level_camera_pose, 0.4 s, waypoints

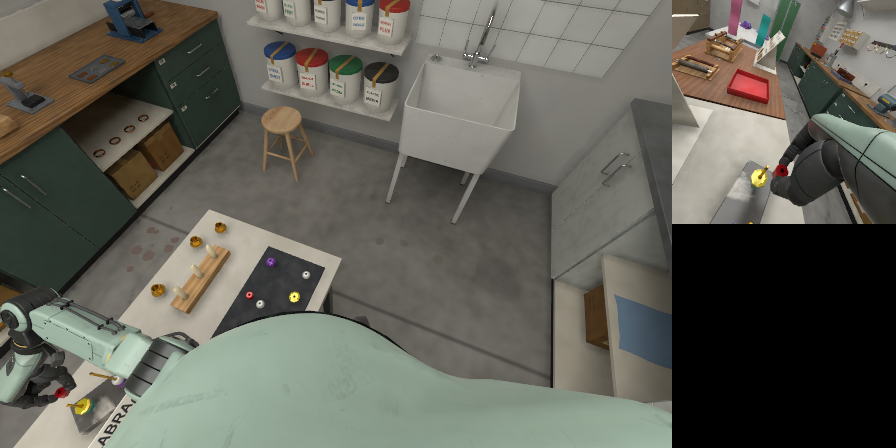R -652 804 70, 10 99 -12, -75 0 -67, 7, tips 20 39 149, 21 76 150, 8 53 80, -13 51 71. Base. Camera 953, 0 83 56, 100 0 0
R337701267510599488425500433007t500500500i500500500m500500500r500500500 B500500500

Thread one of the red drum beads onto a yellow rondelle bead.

R338704261510599488425500433000t501506499i501494498
